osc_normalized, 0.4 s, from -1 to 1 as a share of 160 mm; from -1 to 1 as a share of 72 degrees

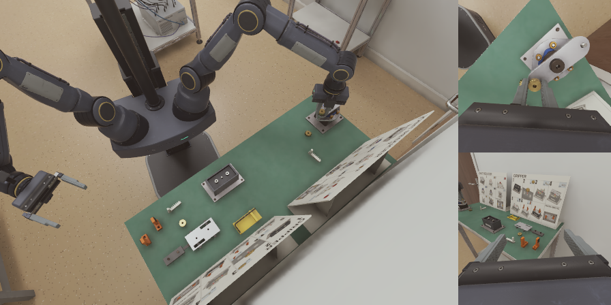R 406 -313 213, 68 71 -20, 73 -67 11, 110. L 385 577 100, 0 0 -100, 55 83 0, 23. Base. Camera 777 54 890, -43 15 -89, 41 91 -4

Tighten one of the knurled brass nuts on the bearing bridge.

[0.000, 0.000, 0.000, 0.000, 0.000, 0.000, -1.00, 0.001, -0.002, 0.004, -0.001, -0.001, -0.647, 1.00, 0.000, 0.000, 0.000]
